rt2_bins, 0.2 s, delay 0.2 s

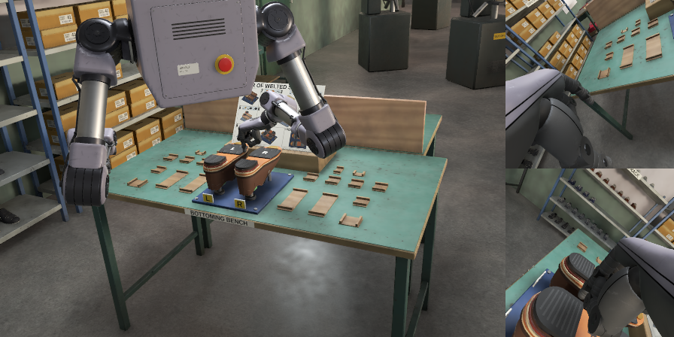R 365 -214 206, 17 19 -97, 65 72 26, 0, tips 21 44 80, 20 46 124, 5 44 74, -11 40 66, -27 37 60. L 306 289 220, 16 0 -99, -97 18 -15, 52, tips 14 -1 124, 25 -92 126, 5 -44 74, -11 -40 66, -27 -38 59. Base. Camera -1207 227 837, 88 -26 -40, -31 -95 -7

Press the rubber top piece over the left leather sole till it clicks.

0 148 152 126 128 128 148 255 128 128 128 128 128 128 128 128 128 128 128 128 128 128 128 128 128 128 128 128 128 117 128 128 128 128 128 128 128 128 128 128 128 128 128 128 128 128 128 128
